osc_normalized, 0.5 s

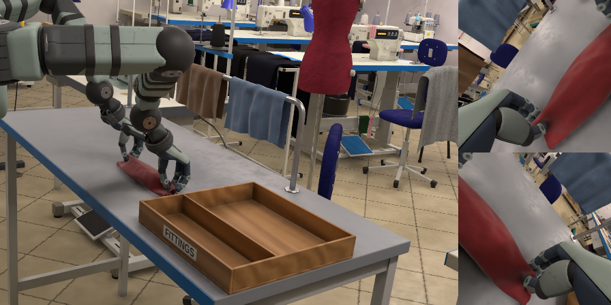R 502 -116 841, -6 0 -100, 100 2 -6, 5, tips 13 32 103, 17 48 105, 4 49 105, -11 49 102. L 504 97 844, -7 0 -100, -100 6 7, 6, tips 13 -32 104, 17 -50 105, 3 -50 105, -10 -50 102. Base. Camera -221 -1243 1354, 59 75 -30, 80 -60 9

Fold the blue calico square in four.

[0.013, -0.002, 0.026, 0.003, -0.009, 0.007, 0.60, 0.000, -0.025, 0.002, -0.004, 0.021, 0.003, 0.000, 0.024, 0.004, 0.000, 0.021, 0.001, 0.016, -0.002, 0.024, -0.001, -0.014, 0.014, 0.57, 0.001, 0.023, 0.000, 0.000, -0.022, -0.003, 0.000, -0.018, -0.001, 0.000, -0.024, 0.000, 0.000, 0.000, 0.000]
